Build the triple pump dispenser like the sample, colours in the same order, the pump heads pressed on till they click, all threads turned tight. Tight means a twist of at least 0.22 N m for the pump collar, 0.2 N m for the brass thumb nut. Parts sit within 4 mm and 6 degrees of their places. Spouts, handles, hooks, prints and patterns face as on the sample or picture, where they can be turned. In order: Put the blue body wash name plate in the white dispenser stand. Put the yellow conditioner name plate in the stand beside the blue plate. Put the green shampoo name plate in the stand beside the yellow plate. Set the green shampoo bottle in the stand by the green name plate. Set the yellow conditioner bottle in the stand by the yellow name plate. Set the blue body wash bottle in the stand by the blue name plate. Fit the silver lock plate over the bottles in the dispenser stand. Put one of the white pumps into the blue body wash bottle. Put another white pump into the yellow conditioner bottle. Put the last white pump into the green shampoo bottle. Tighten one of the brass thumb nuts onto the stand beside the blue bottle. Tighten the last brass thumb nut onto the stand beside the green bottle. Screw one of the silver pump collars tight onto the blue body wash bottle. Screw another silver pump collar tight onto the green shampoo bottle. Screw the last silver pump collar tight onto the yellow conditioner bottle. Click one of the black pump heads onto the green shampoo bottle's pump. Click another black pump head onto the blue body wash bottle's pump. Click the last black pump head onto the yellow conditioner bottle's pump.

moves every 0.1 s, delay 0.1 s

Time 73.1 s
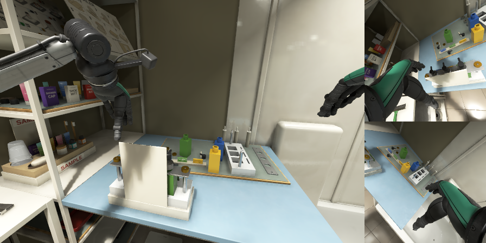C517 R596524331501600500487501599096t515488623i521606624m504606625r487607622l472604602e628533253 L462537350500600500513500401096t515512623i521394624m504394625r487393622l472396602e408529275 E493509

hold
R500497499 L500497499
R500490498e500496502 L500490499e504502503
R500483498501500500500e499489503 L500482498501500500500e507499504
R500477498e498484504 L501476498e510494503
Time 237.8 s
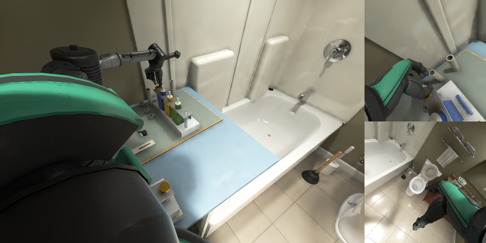C543 R650516218500600499575501566096t515488623i521606624m504606625r487607622l472604602e606531154 L465606436500600501547501412029t520472623i524428625m506428625r490460566l479461559e438542339 E550542

L495500490t495509501
L492500492t494506500
L489500495
L490500498t497499499
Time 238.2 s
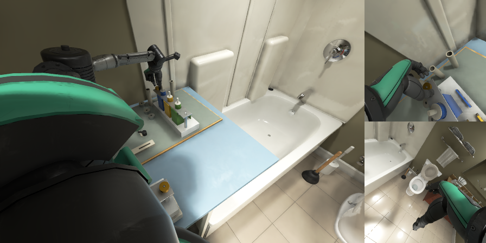C543 R650516218500600499575501566096t515488623i521606624m504606625r487607622l472604602e605531155 L464606432500600501547501412042t516484625i524428625m506428625r490460566l479461559e434541337 E550542

L490500502t498497499
L492500504t499495499
L493499506t500494499
L494499507t501491499
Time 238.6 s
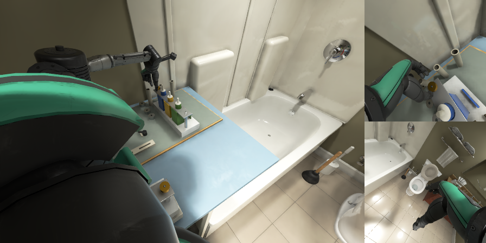C543 R650516218500600499575501566096t515488623i521606624m504606625r487607622l472604602e606531155 L460606432500600501546501411044t513487625i524428625m506428625r490460566l479461559e432541336 E550542

L493500505t502490499
L491500501t504489500
L499501492t504493500
L510500484t502500500
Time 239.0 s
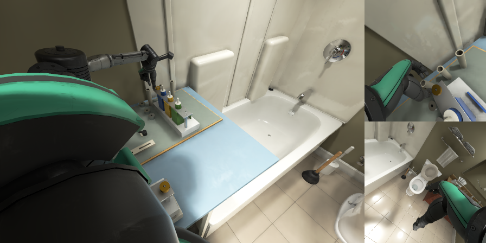C543 R650516218500600499575501566096t515488623i521606624m504606625r487607622l472604602e606531155 L457606434500600501547501411035t513478624i524428625m506428625r490460566l479461559e432541336 E550542

L519500486t501503500
L523500493
L516500498
hold
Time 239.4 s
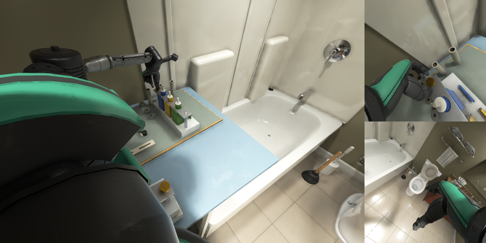C543 R650516218500600499575501566096t515488623i521606624m504606625r487607622l472604602e606531155 L464606429500600501547501411035t515478624i524428625m506428625r490460566l479461559e431541336 E550542

L500500501
hold
L500499500500498500500t500498500i500502500m501503500
L500499499500488500500i500501500m500501500
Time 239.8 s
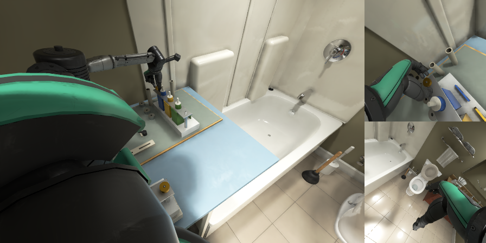C543 R650516218500600499575501566096t515488623i521606624m504606625r487607622l472604602e606531155 L465606429500600501547501412036t515479624i524428625m506428625r490460566l479461559e432541336 E550542

L501499500500478500500t500493499i499503500m500503499r500499498l500500499
L501500501500473500500t500501500i500499500m500501500r500499500l501500500
L500500500500474500500t500497500i500502500m500503500
L500500499500484500500t500501501i500501500m500500501r500500501l500500501
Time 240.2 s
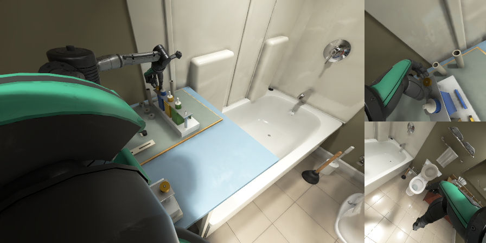C543 R650516218500600499575501566096t515488623i521606624m504606625r487607622l472604602e605531155 L465606429500600501569500428029t515475623i523430625m506431625r490459565l479461559e438542339 E550542

Lt500497500i500502500m500501500l500499500
L499499500t500501500i500500501m500499500l500499500
Ll501500500
Ll500501500
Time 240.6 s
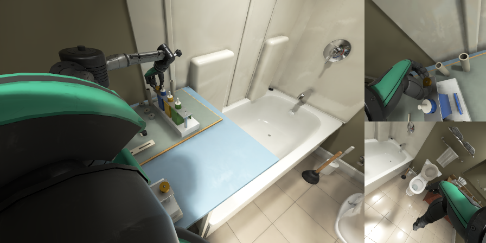C543 R650516218500600499575501566096t515488623i521606624m504606625r487607622l472604602e605531155 L465606429500600501579500438028t515474624i524431625m506431625r490459566l479460559e442543341 E550542

L500500500i500500499
L499500500t500498500i500505499m500503500
Lt500496501i500506500m500505500
Lm500505500
